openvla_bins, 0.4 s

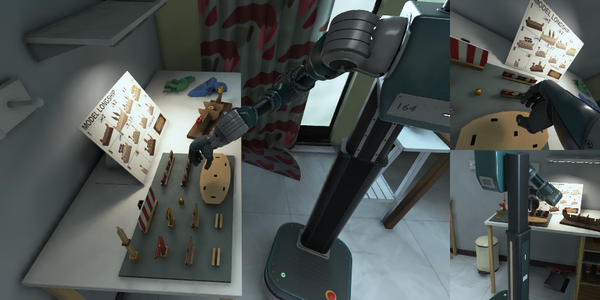R -82 51 825, -3 75 66, -87 -35 35, 24, tips 15 27 124, 21 66 125, 4 66 125, -12 67 122, -28 70 109. Base. Camera 695, 1 -75 -67

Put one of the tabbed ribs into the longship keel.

123 177 80 130 87 89 64 128 128 128 128 128 128 128 128 128 128 128 128 128 128 128 128 128 128
